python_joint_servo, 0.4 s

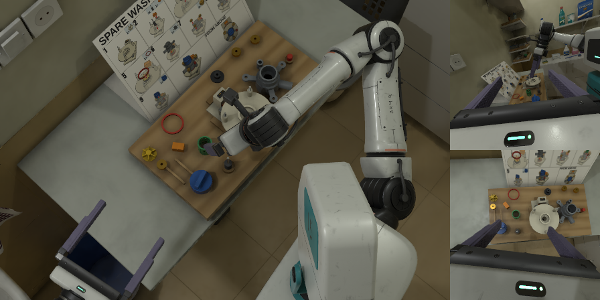R joints 121 51 -93 130 -86 96 96, 407 -212 211, 41 -13 -91, -32 -95 -1, 128. L joints 39 38 -5 109 -60 76 -42, 432 108 328, 7 -100 -7, -99 -6 -9, 128. Torso joints 342. Camera 90 216 1493, 22 -28 -93, -81 -58 -2
right.servo_j([2.118, 0.889, -1.621, 2.266, -1.504, 1.683, 1.675])
right.gripper.move(0.128)
left.servo_j([0.677, 0.665, -0.079, 1.904, -1.050, 1.320, -0.739])
left.gripper.move(0.128)
torso.move(0.342)

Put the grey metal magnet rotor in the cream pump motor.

right.servo_j([2.185, 0.704, -1.744, 2.309, -1.602, 1.673, 1.965])
left.servo_j([0.680, 0.665, -0.079, 1.904, -1.049, 1.320, -0.737])
torso.move(0.341)
